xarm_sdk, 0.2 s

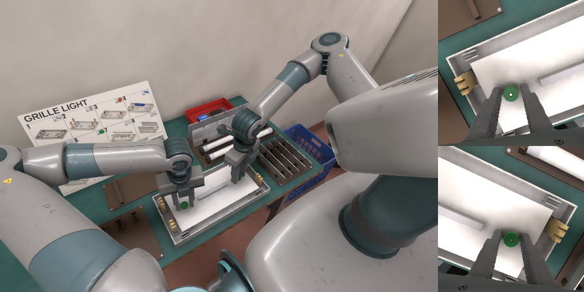R 424 -105 48, 0 0 -100, 31 -95 0, 35. L 417 115 48, 1 0 -100, -21 -98 0, 35. Base. Camera 54 221 734, 57 -37 -73, -51 -86 3
right.set_servo_cartesian([423.6, -104.9, 48.2, -179.9, 0.0, 17.9])
right.set_gripper_position(233)
left.set_servo_cartesian([417.3, 114.8, 47.8, -179.8, -0.3, -12.1])
left.set_gripper_position(233)
base.move(0.0, 0.0, 0.0)

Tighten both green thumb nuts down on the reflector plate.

right.set_servo_cartesian([423.8, -104.8, 48.1, -179.9, 0.1, 51.4])
left.set_servo_cartesian([417.4, 114.9, 47.7, -179.8, -0.2, 21.4])
base.move(0.1, 0.1, 0.0)
